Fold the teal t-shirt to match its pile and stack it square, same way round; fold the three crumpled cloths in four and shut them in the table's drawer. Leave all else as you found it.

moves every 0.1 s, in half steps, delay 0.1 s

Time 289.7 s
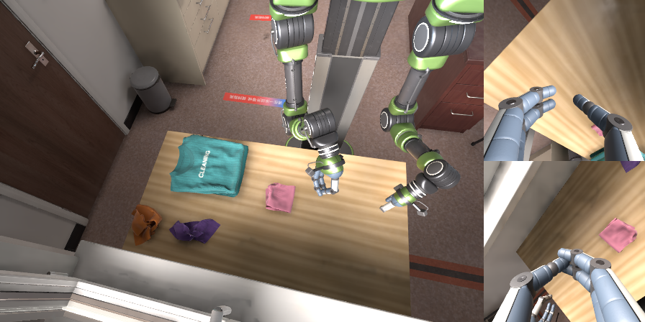C563 R545719328490591459445530578000t500499640i512499644m488500644e531744414 L612766329482598503417487445025t500522646i512479646m488480647e633750415

Rt500493503i500504502m500504502
hold
Rm500503501
hold
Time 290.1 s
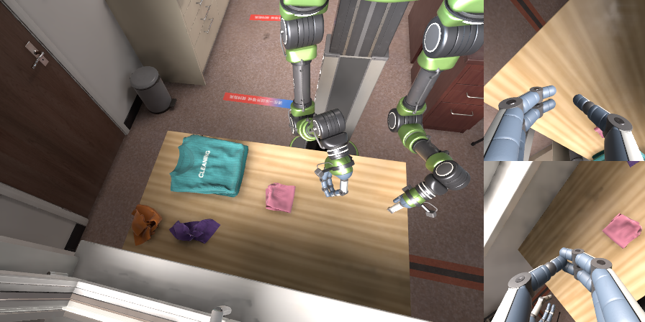C563 R548719327491591459445530578000t500495642i512502646m488503646e536744414 L615766329482598503417487446025t500522646i512479646m488480647e638750415

Rt500502499i500498499m500498499
Rt500514493i500489494m500488494
Rt500524485i500480488m500480488
hold
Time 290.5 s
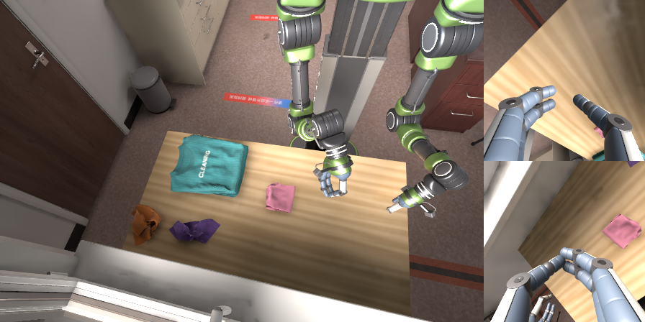C563 R549719327491591459445530578000t500494642i512502645m488502645e536744414 L615766328483598503417487446025t500522646i512479646m488480647e638750415

Rt500513492i500488493m500488493
Rt500505497i500494497m500494497
Rt500499501i500499500m500499500
Rt500494503i500504502m500504502
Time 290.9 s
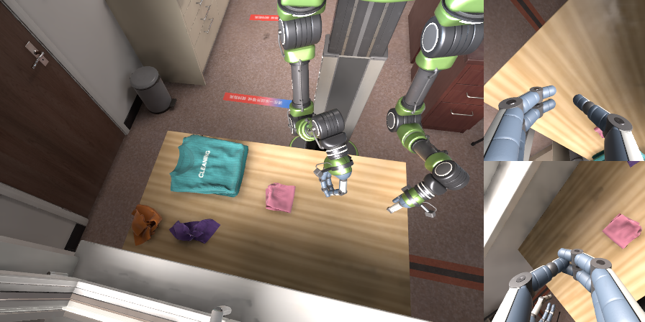C563 R548719327491591459445530578000t500498640i512500644m488500644e536744414 L615766328483598503417487446025t500522646i512479646m488480647e638750414

Rt500493503i500504502m500505502
B500496500
Ri500503501 B500488500
Rt500502499i500498499m500498499 B500477500
